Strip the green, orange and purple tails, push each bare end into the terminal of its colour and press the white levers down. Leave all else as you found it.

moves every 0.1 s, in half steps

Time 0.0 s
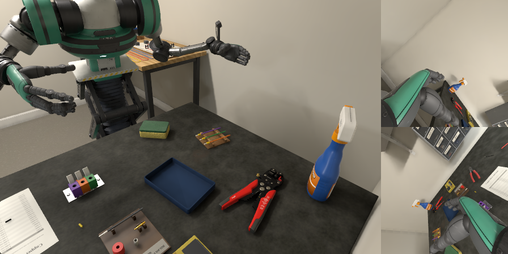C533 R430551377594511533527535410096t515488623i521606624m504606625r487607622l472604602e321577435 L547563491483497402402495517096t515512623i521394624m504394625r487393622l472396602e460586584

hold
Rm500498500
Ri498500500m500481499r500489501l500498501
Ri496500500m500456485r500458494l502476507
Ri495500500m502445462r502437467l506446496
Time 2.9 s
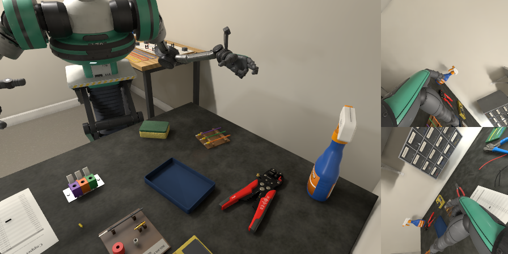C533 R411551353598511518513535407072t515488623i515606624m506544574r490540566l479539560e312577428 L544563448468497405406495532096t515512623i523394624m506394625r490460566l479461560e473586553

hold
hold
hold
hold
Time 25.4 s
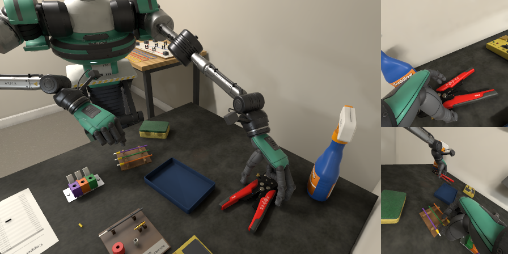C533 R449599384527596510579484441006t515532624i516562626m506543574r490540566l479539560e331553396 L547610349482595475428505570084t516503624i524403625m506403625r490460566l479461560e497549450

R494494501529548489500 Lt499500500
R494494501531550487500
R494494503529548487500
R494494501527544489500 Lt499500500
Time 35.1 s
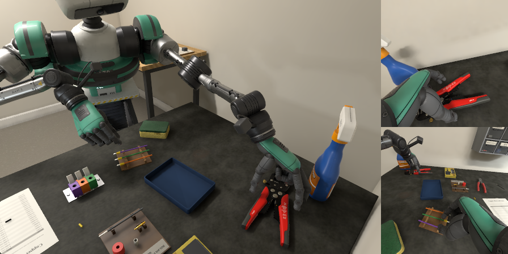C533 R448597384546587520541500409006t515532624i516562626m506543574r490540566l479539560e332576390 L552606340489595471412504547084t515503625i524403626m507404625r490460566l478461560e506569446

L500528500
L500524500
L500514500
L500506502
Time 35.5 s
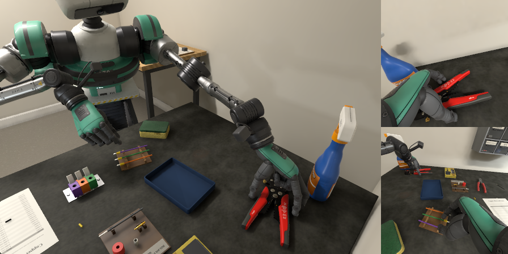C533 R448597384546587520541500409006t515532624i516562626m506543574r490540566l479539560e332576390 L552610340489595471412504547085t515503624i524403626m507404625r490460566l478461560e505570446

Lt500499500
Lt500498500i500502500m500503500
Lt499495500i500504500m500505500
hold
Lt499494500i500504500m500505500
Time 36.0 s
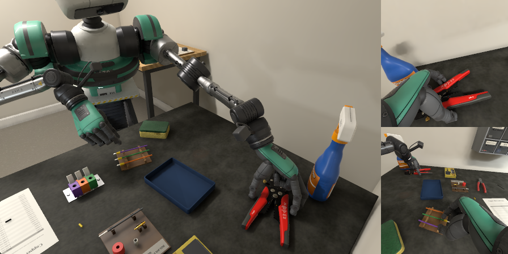C533 R448597384546587520541500409006t515532624i516562626m506543574r490540566l479539560e332576390 L552610340489595471412504547080t515502624i524407626m507408625r490460566l478461560e505571446

Lt500494500i500504500m500505500
Lt500494500i500504500m500505500
Lt499493500i500504500m500505500
Lt499493500i500499500m499505500
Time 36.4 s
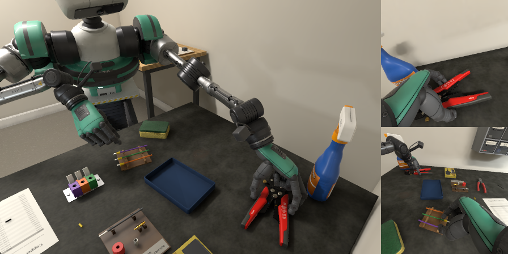C533 R448597384546587520541500409006t515532624i516562626m506543574r490540566l479539560e332576390 L552610340489595470412504547070t516497624i524411626m507413625r490460566l478461560e505571446

Lt499493500m499505500
Lt499493501m499500500
Lt499497501m500501500
Lt500488500i500505500m500505499r500500499l501500499
Lt500480499i499509500m500510499r500500497l501500497
Lt500474497i499511500m500513498
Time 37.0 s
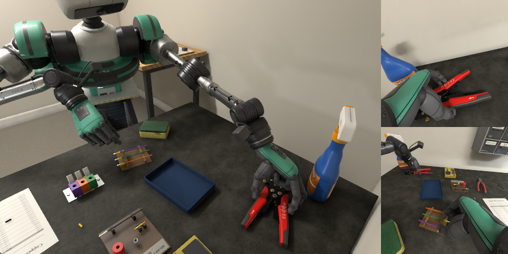C533 R448597384546587520541500409006t515532624i516562626m506543574r490540566l479539560e332576390 L552610340489595471412504547065t516493624i524412626m506414625r490460564l479461558e505571446

Lr500500497l501500497
Lt500475497i499511500m500514498r500500497l501500497
Lr500500497
Lr500500497l500500498
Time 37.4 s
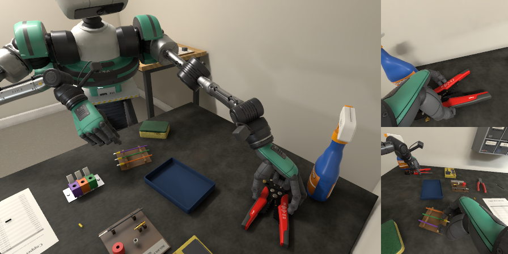C533 R448597384546587520541500409006t515532624i516562626m506543574r490540566l479539560e332576390 L552610340489595470412504547064t516492624i523413626m506414625r490460561l480461555e505571446

Lr500500497l500500498
hold
Lr500499498l500499498
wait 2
Lt499475497i500510500r499499499l500499499
hold
L502506502
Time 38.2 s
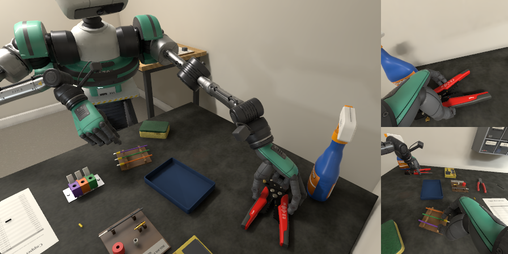C533 R448597384546587520541500409006t515532624i516562626m506543574r490540566l479539560e332576390 L552610340489595470412504547064t516493624i524413626m506414625r490459557l478459551e505571446

L501502506500496500500r500498499l500499499
L502502518500494500500
L501502534500488498500
L501502548502484500500
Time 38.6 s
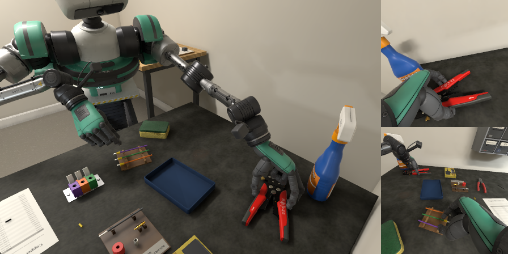C533 R448597384546587520541500409006t515532624i516562626m506543574r490540566l479539560e332576390 L552610343491595470410505543064t516492624i524413626m507414626r490457556l478458551e508575450

L499502556502482500500
L500502558500480500500
L498500560500480500500e529526551
L498502560500480500500
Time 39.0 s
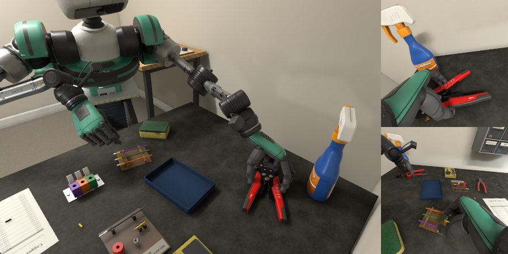C533 R448597384546587520541500409006t515532624i516562626m506543574r490540566l479539560e332576390 L552610355495595468404505529064t515492624i524413626m507414626r490457556l478458550e514582460

L500500560502480500500
L499500554502482500500
L500500546502486500500
L499500534502490500500
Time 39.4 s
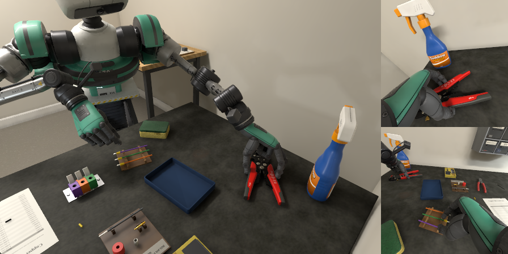C533 R448597384546587520541500409006t515532624i516562626m506543574r490540566l479539560e332576390 L552610366499595468402505517064t515492624i524413626m507414626r490457556l478458550e517586468

L500500518
L501500506500498500500
hold
L500500500
Lt501476497
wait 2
R500500500 L500502500
R500502500 L500504500
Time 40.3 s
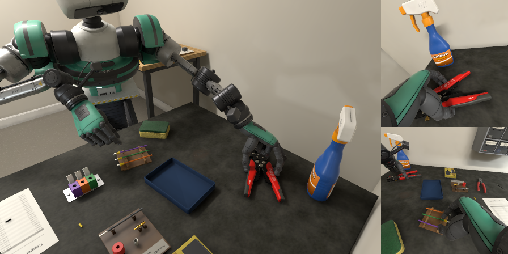C533 R448597384546587520541500409006t515532624i516562626m506543574r490540566l479539560e332576390 L552610367500595468401505516064t515492624i524413626m507414626r490457556l478458550e518586470

Re497494506 Le496488500
R500502500e495484513 Le492478503
Re494474517 L500506500e486470503
Re494472519 Le484468504
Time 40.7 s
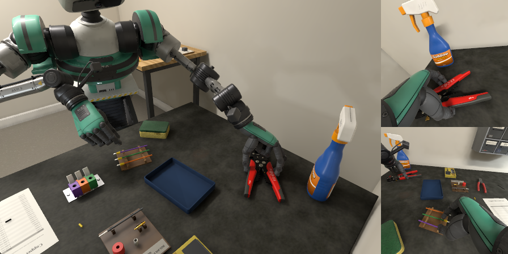C533 R448597384546587520541500409006t515532624i516562626m506543574r490540566l479539560e332573392 L552610367500595468401505516064t516492624i524413626m507414626r490457556l478458550e516583470

Re494468519 Le482464504
R500504500e494466521 Le480460502
R500502500e494464521 Le478458500
Re496466518 L500504500e480460500
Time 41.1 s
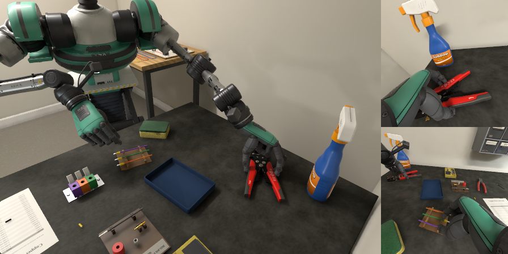C533 R448597384546587520541500409006t515532624i516562626m506543574r490540566l479539560e330566396 L552610367500595468401505516063t516492624i524413626m507414626r490457556l478458550e512574471

Re498470516 Le482464498
R500500500e497474514 L500502500e484468498
Re499478510 Le486474497
R500498500 L498500500
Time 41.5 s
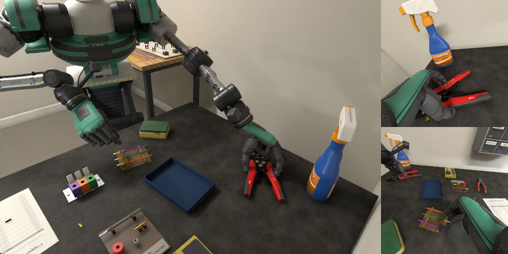C533 R448597384546587520541500409006t515532624i516562626m506543574r490540566l479539560e330560399 L552610367500595468401505516063t516492624i524413626m507414626r490457556l478458550e509567470

Re498494504 Le496490498
L500500500
Lt502477497i498511500
hold
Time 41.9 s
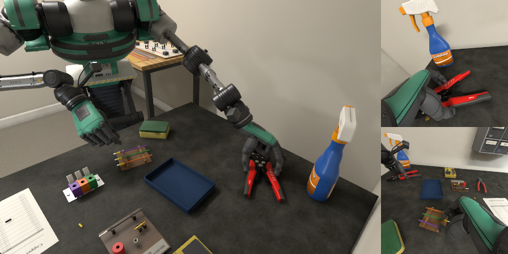C533 R448597384546587520541500409006t515532624i516562626m506543574r490540566l479539560e330559400 L552610367500595468401505516063t516491624i524413626m507414626r490457556l478458550e509566470

R500498500
hold
hold
hold
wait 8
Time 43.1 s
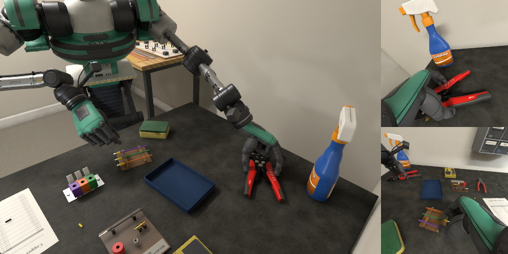C533 R448597384546587520541500409006t515532624i516562626m506543574r490540566l479539560e330560400 L552610367500595468401505516063t516492624i523413626m506414626r490457556l478458550e509566471

Lt500476497
hold
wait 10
L486500517500496502500
L469500535500494502500
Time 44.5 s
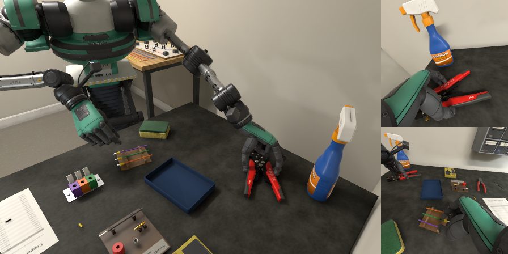C533 R448597384546587520541500409006t515532624i516562626m506543574r490540566l479539560e330559400 L551610368500595468401505515063t516491624i523413626m506414626r490457556l478458550e509567472

L457500550500492500500
L449500555500490500500
L447500557502490502500
L447500557502490502500
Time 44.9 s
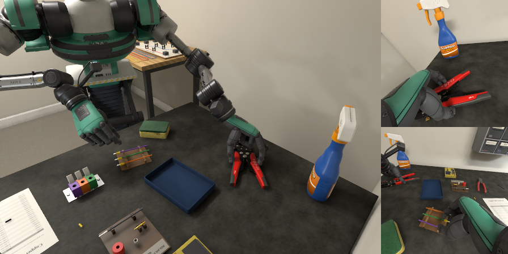C533 R448597384546587520541500409006t515532624i516562626m506543574r490540566l479539560e330559400 L541610378502595468401505509063t516491624i523413626m506414626r490457556l478458550e511572482

L447500557502490500500
L447498557500490500500e508512541
L447498557500490502500
L447498557502490502500
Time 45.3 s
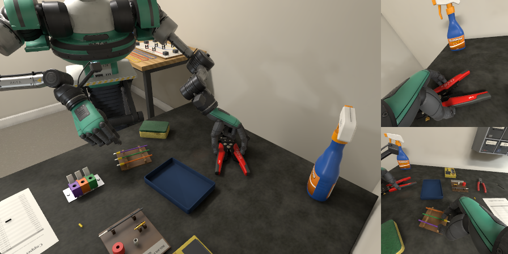C533 R448597384546587520541500409006t515532624i516562626m506543574r490540566l479539560e330560400 L531610390504595468400505502063t516492624i523413626m506414626r490457556l478458550e512575491

L447498557502490502500t499477497i500511500m500515497
L449498557502490500500
L447498557500490502500
L447498557500490502500e499508530
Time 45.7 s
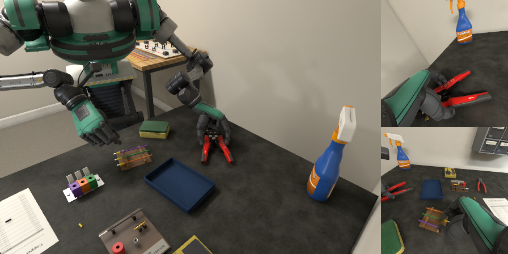C533 R448597384546587520541500409006t515532624i516562626m506543574r490540566l479539560e330560400 L520610401506595469400505495063t515492624i524413626m507414626r490457556l478458550e512578498

L449498557502490500500e499506526
L449498557502490500500e496508524
L447498555500490502500e494510523
L449498553500492502500t502476498
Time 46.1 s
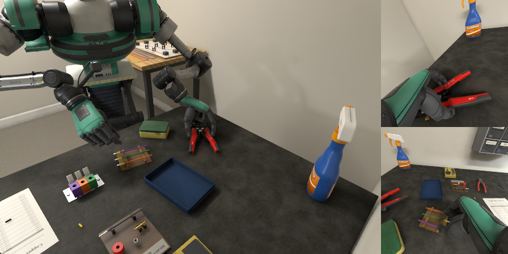C533 R448597384546587520541500409006t515532624i516562626m506543574r490540566l479539560e330560400 L511610411508595470401505489063t514492624i524413626m507414626r490457556l478458550e511580503

L458498546502492500500
L467498535502494500500t502482499i499507500m500511498
L482498520t500494500i500502500m500504500
Lt499500500i500499500m500499500
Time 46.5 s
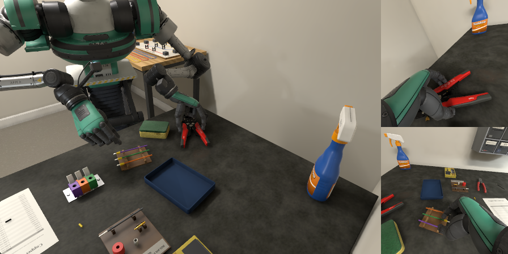C533 R448597384546587520541500409006t515532624i516562626m506543574r490540566l479539560e330560400 L503610420509595470401505484064t515492625i524413626m507414626r490457556l478458550e509582506

L500498502t499501500i500499500m500499500
Lt500501500i500498500m500498500
Lt500501500i500497500m500498500
Lt500506500i500494500m500495500r500501501l500501501
Lt500506500r500501502l501503503
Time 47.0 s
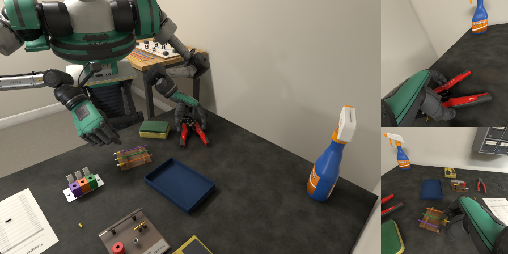C533 R448597384546587520541500409006t515532624i516562626m506543574r490540566l479539560e330560400 L503610420509595471401505484070t515495625i524410626m507411626r490457556l478458550e509582506

Li500498500r500502506l500501504
Lt500501500r500501504l500501503
Li499501500l501501505
Lr500502503l501501504
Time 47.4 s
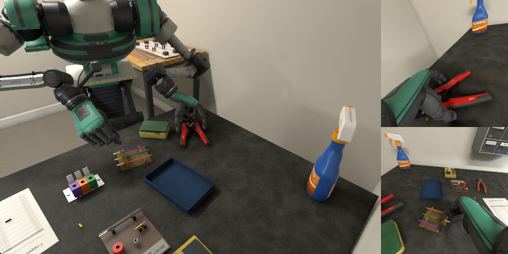C533 R448597384546587520541500409006t515532624i516562626m506543574r490540566l479539560e330560400 L503610420509595471401505484079t514500625i524406626m507407626r490459561l478460555e509582506

Lr500502503l501500504
Lt501500500r500501503l500500502
hold
R502502502 L500496500t500504500i500496500m499496500r500499501
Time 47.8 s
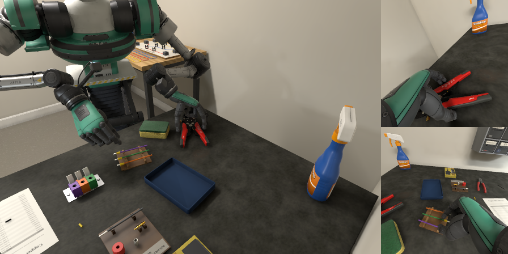C533 R448597384546587520541500409006t515532624i516562626m506543574r490540566l479539560e330560400 L503610420509595471401505484078t515500625i523407626m507407626r490461565l479461559e509582506

R513514507 L500478500500506498500t500509499i500493500m499490499r500499501
R523530514 L500458498500516496500t500511498i500489498m500488499r500499501
R528536515 L502456496501530492500i500492499
R523536514 L501464492501544488500i500495499
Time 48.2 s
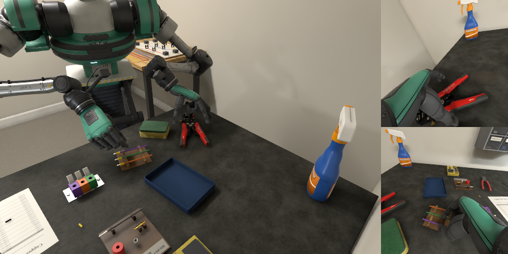C533 R452603387546587521541500409006t515532624i516562626m506543574r490540566l479539560e334563400 L503603420509595470400509499096t515511623i524395624m506395625r490460566l479461559e512579507

R515528509 L501470490503552486500e539452534
R506524503 L501474490503556486500
R502520502 L501478490503556486500
R500520502 L501484490501556486500
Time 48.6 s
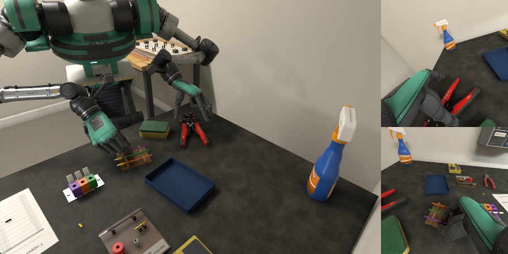C533 R454607387545587520541500409006t515532624i516562626m506543574r490540566l479539560e336566401 L503598418507595469407518532096t515512623i524394624m507394625r490460566l479461559e519569514

R500518500 L501486488501556486500
R500518500 L503486488501558486500
R500512500 L503488490501558486500
L503490490503556486500
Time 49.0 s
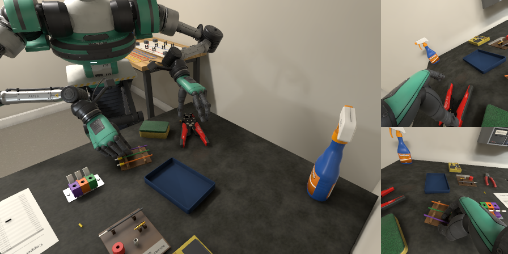C533 R454610387546587520541500409006t515532624i516561625m506543574r490540566l479539560e336567401 L503596415504594467430526566096t515512623i524394624m507394625r490460566l479461559e524556523

R498506502 L503492490503556488500
Ri499501500 L503494488501556488500
L503496488501556488500
L503496490503556486500
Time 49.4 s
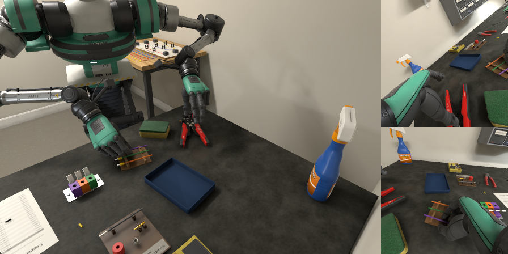C533 R454610387546586520541499409006t515532624i516561625m506543574r490540566l479539560e336567402 L503595413501595468463530588096t515512623i524394624m507394625r490460566l479461559e526545529

L503496490503556486500
L503496488503556486500
L503496488501556486500
L505498487501556486500
